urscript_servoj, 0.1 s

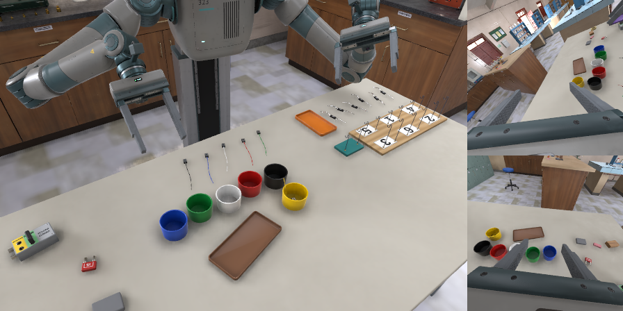R joints 39 64 -26 139 46 -80 -130, 598 -331 226, 79 12 -60, 13 -99 -3, 88. L joints 36 39 -5 134 -122 80 -14, 622 219 306, 76 -53 -38, -65 -64 -42, 128. Torso joints 667. Camera 1226 -418 699, -70 30 -65, 39 92 0
servoj([0.6772, 1.1089, -0.4620, 2.4179, 0.8051, -1.3970, -2.2675]) # right
rq_move(80) # right
servoj([0.6287, 0.6727, -0.0890, 2.3317, -2.1216, 1.4044, -0.2381]) # left
rq_move(0) # left
set_torso([0.667])

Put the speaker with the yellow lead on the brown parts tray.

servoj([0.8267, 0.8774, -0.6077, 2.3739, 0.7290, -1.6287, -2.1897]) # right
rq_move(100) # right
servoj([0.6269, 0.6732, -0.0870, 2.3326, -2.1196, 1.4027, -0.2392]) # left
